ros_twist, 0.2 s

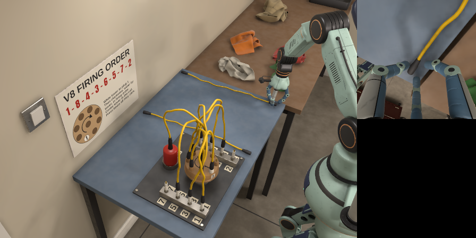R 348 -372 840, 0 9 -100, 1 -100 -9, 37, tips 0 -26 146, 24 14 146, -23 14 146. Base. Camera 113 960 1904, 37 -63 -69, -86 -52 1

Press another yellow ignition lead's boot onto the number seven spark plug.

twist: {linear: {x: 0.001, y: 0.002, z: -0.033}, angular: {x: 0.00, y: 0.00, z: 0.00}}
gripper: {position: 0.030}
thumb: {thumb_x: 0.000, thumb_y: 0.010, thumb_z: 0.000}
index: {index_x: -0.011, index_y: -0.008, index_z: 0.000}
middle: {middle_x: 0.011, middle_y: -0.006, middle_z: 0.000}
cmd_vel: {linear: {x: 0.000, y: 0.000}, angular: {z: 0.00}}
